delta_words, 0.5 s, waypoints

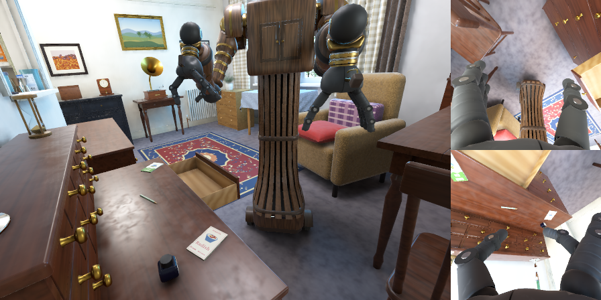R -133 84 710, -11 90 -42, 94 -5 -35, 59, tips 0 -40 139, 23 103 129, 0 36 137, -23 103 129. L 283 157 538, 0 100 0, -98 0 21, 126, tips 0 76 145, 23 -74 147, 0 -74 147, -23 -74 147. Camera 1106, -3 36 93, 100 8 0

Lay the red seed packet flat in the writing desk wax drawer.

R right 56 up 51 near 173 tipnear 9 cw 6 tipleft 8 close 2t500502496i500498502m500501500r500498502 L up 1
